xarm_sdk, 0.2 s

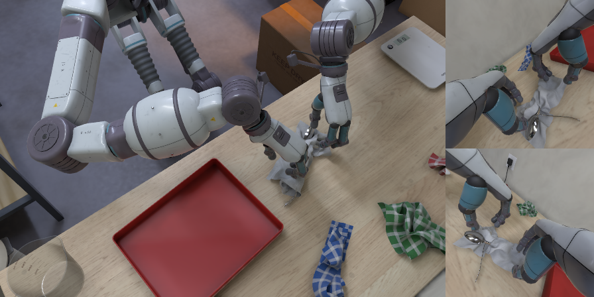R 773 -70 915, -5 8 -100, 93 38 -2, 37, tips 21 29 153, 30 87 155, 6 86 154. L 768 68 916, -3 -9 -100, -98 21 1, 41, tips 21 -27 154, 30 -88 155, 6 -89 154. Base. Camera 1069 -467 1790, -41 29 -87, 58 82 0
right.set_servo_cartesian([773.5, -69.7, 915.3, -178.8, -5.3, 112.1])
right.set_gripper_position(261)
right.move_thumb(21.1, 29.5, 152.8)
right.move_index(29.6, 86.5, 154.5)
right.move_middle(5.8, 86.3, 154.2)
left.set_servo_cartesian([767.7, 67.9, 916.2, 179.3, -5.4, -102.2])
left.set_gripper_position(292)
left.move_thumb(21.3, -27.2, 153.5)
left.move_index(30.0, -88.2, 154.6)
left.move_middle(5.7, -88.6, 154.4)
base.move(0.0, 0.0, 0.0)

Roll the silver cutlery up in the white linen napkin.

right.set_servo_cartesian([773.2, -76.7, 923.8, -179.0, -5.0, 112.1])
right.set_gripper_position(262)
right.move_thumb(21.2, 29.4, 153.0)
right.move_index(29.7, 87.1, 154.4)
right.move_middle(5.8, 86.4, 154.1)
left.set_servo_cartesian([767.2, 75.4, 924.5, 179.3, -5.1, -102.2])
left.set_gripper_position(293)
left.move_thumb(21.2, -26.7, 153.6)
left.move_index(29.4, -87.9, 154.7)
left.move_middle(5.7, -87.8, 154.3)
